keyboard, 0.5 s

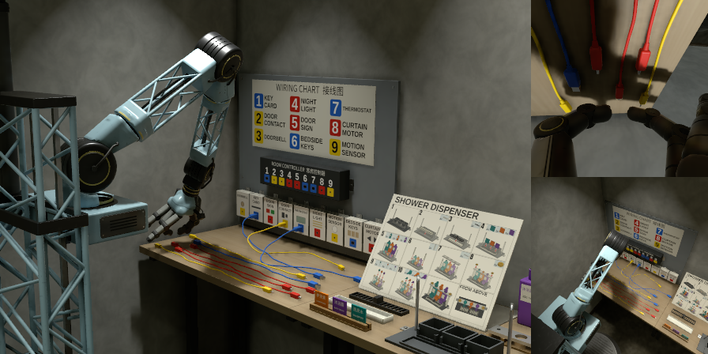R -324 654 2388, -36 90 25, -73 -10 -68, 22, tips 0 -24 158, 30 125 157, 0 22 160, -30 125 157. Base. Camera 700, 0 18 98, 100 0 0

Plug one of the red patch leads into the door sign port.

> d2 f11 s6 q2 x1
